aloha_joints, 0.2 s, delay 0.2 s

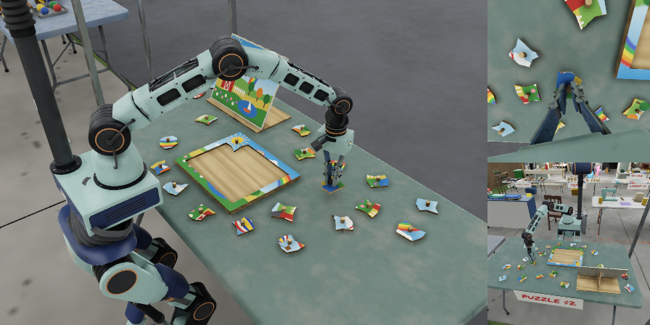R joints 24 58 0 66 0 55 -43, 611 -262 75, 1 0 -100, -31 95 -1, 12. Torso joints 329. Base. Camera -284 -1068 1019, 46 66 -59, 81 -59 -3
[0.421, 1.020, -0.006, 1.149, 0.008, 0.957, -0.745, 0.09, 0.329, 0.000, 0.000, 0.000]

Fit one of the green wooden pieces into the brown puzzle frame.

[0.286, 0.754, -0.124, 1.674, 0.129, 0.719, -0.260, 0.00, 0.329, 0.000, 0.000, 0.000]
